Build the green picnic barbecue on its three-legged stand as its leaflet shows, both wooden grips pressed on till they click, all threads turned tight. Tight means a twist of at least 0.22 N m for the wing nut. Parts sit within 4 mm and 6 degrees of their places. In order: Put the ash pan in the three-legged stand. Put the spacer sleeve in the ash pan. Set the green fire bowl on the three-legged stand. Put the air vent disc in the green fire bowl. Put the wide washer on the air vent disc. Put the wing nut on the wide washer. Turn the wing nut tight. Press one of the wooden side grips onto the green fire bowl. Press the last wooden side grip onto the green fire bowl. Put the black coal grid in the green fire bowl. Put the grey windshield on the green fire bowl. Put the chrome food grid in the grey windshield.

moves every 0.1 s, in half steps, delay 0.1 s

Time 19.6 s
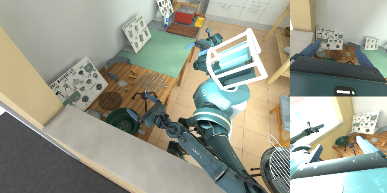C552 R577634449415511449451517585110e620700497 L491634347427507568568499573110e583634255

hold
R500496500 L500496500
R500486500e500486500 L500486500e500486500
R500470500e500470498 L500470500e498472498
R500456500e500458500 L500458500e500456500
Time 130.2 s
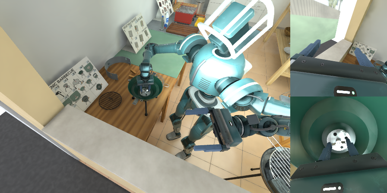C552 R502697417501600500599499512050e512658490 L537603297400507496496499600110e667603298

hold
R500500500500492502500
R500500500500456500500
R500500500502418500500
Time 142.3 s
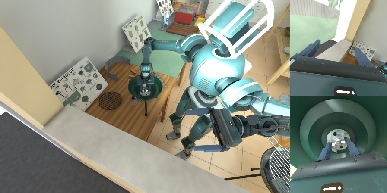C552 R502697417500600500401500485048e510648492 L537603297400507496496499600110e667603298

hold
hold
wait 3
R498500500500544500500
R498500500500590500500
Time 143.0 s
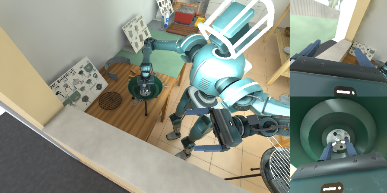C552 R502697417500600500401500485041e510648492 L537603297400507496496499600110e667603298

R498500500500610500500
R500500500498610500500
R500500500498610500500
R500500500498610500500
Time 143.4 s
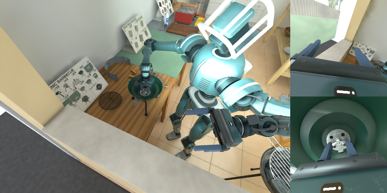C552 R502697417500600500415500553041e510650492 L537603297400507496496499600110e667603298

R500500500498610500500
R500500498498610500500e502506502
R500500498498610500500
R500500498498610500500
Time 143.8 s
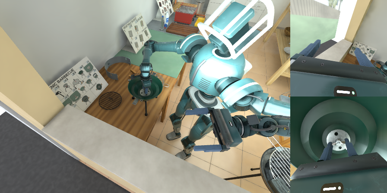C552 R502697418500600500480500598041e510652491 L537603297400507496496499600110e667603298

R500500498498610500500
R500500498498610502500
R500500498496610502500
R500500498496610502500
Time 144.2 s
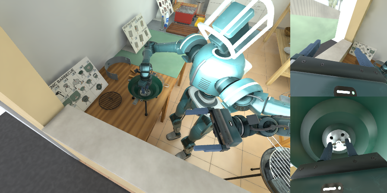C552 R502697418501600501557499582041e511655491 L537603298400507496496499600110e667603298

R500500496498610502500
R500500496498602502500e502506500
R500500496498566502500
R500500496498526502510
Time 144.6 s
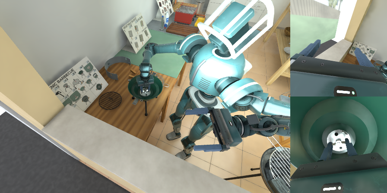C552 R502697418501600501598499519041e512657490 L537603298400507496496499600110e667603298

R500500496498504504508
hold
hold
R500500502500492500500
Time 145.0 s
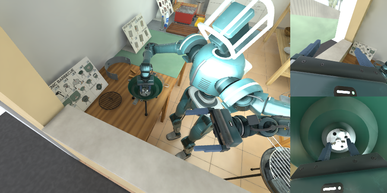C552 R502697417500600500600500507049e512657490 L537603297400507496496499600110e667603298

R500500502500456500500
R500498500500416500500
R500500500502396500500
R500500500502394500500
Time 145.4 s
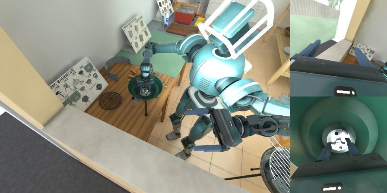C552 R502697417500600499593500537049e512656491 L537603297400507496496499600110e667603298

R498500500502394500500
R498500500500392500500
R500500500500392498500
R500500500500392500500
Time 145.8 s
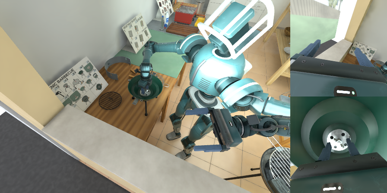C552 R502697417500600500539500592049e511654491 L537603297400507496496499600110e667603298

R500500500500392500500
R500500500502394500500
R500498500502394500500
R500500500500392500500
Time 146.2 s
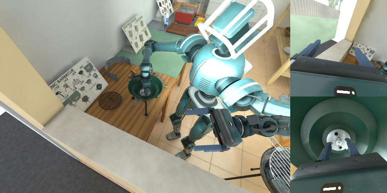C552 R502697417500600500463500593049e510652492 L537603297400507496496499600110e667603298

R500500500500392500500
R500500500500392500500
R500500500502394500500
R500500500502400500500e496484502
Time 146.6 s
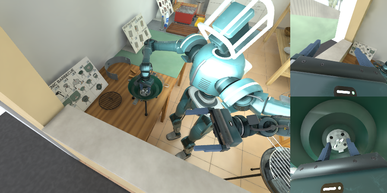C552 R502697417500600500408500539049e510650492 L537603298400507496496499600110e667603298

R500500500500436500500
hold
R500500500500496500500
hold
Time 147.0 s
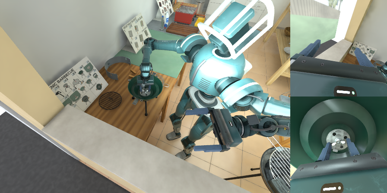C552 R502697417500600500400500492049e509648492 L537603297400507496496499600110e667603298

R500500500500500500482
R500500500
hold
hold
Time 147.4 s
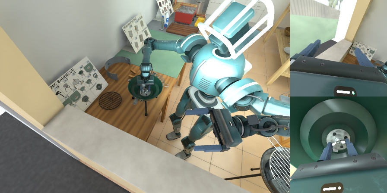C552 R502697417500600500400500492042e509648492 L537603297400507496496499600110e667603298

hold
hold
R498500500500544500500
R498500500500586500500
R500500500498602500500
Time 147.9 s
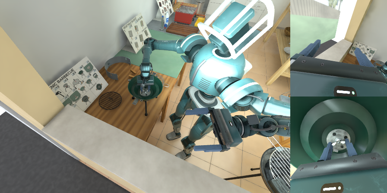C552 R502697417500600500400500503041e509648492 L537603297400507496496499600110e667603298

R500500500498604500500
R500500500498604500500
R500500500500604500500
R500500500498604500500
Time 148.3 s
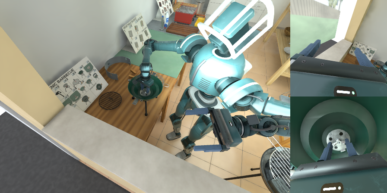C552 R502697417500600500429500571041e510650492 L537603297400507496496499600110e667603298

R500500498498604500500
R500500498498604500500
R500500498498604500500e502506500
R500498498498604500500
